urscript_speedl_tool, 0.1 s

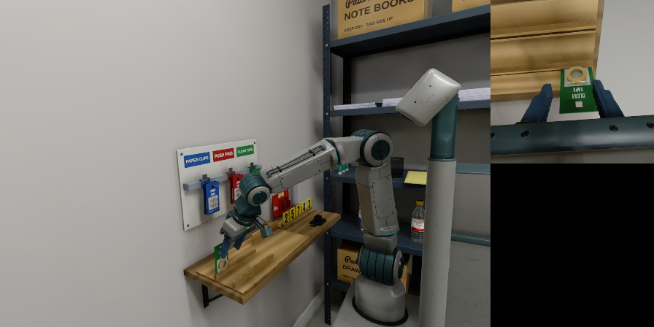R -64 378 754, -35 89 29, -62 0 -78, 54. Camera 470, -1 15 99, 100 5 0

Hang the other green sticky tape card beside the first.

speedl(in_tool([-0.001, 0.006, 0.006, 0.00, 0.00, 0.00]), a=5)
rq_move(131)
